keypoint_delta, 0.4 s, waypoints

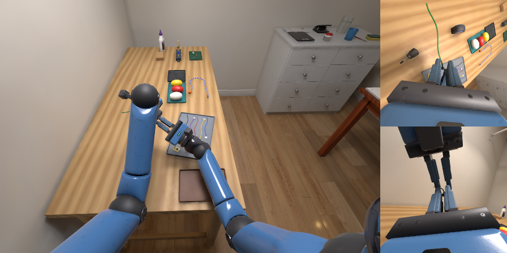R -134 508 535, -82 -42 40, 56 -41 72, 11. L -156 488 542, -14 81 57, 56 -41 72, 17. Camera 707, 0 72 70, 100 0 0

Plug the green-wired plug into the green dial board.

R500500500502498503497502496 L501507503500500501500500501
